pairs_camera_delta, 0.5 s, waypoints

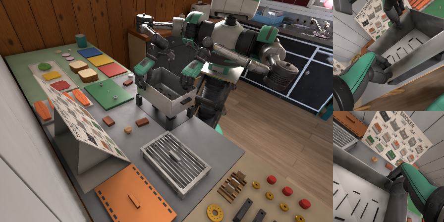R -109 -118 866, -6 76 64, -73 40 -55, 0, tips 15 39 124, 24 51 126, 4 51 124, -10 43 56, -22 42 51. L 98 -123 891, -6 76 64, 73 -41 55, 0, tips 14 -40 123, 24 -52 124, 5 -52 125, -10 -43 56, -22 -42 51. Base. Camera 638, 7 -76 -65

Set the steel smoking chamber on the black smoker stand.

R: position x=-1 y=+18 z=+15 rotation rx=-0.4 ry=+0.1 rz=-0.8 thumb thumb_x=+6 thumb_y=+35 thumb_z=-19 index index_x=-7 index_y=-23 index_z=-12 middle middle_x=+1 middle_y=-15 middle_z=-9 ring ring_x=+0 ring_y=+0 ring_z=+0 little little_x=+0 little_y=+0 little_z=+0 | L: position x=-3 y=+16 z=+13 rotation rx=-0.2 ry=-0.1 rz=-0.1 thumb thumb_x=+5 thumb_y=-34 thumb_z=-19 index index_x=-4 index_y=+13 index_z=-6 middle middle_x=+0 middle_y=+17 middle_z=-11 ring ring_x=+0 ring_y=+1 ring_z=+0 little little_x=+0 little_y=+0 little_z=+0 | base forward=+0 left=+0 turn_left=+0.0
